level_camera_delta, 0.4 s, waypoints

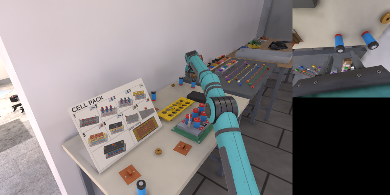R 359 511 1292, 25 85 47, -88 0 47, 52. Base. Camera 605, -2 46 89, 100 5 0

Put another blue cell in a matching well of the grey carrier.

R500530499500500500500 B500500500
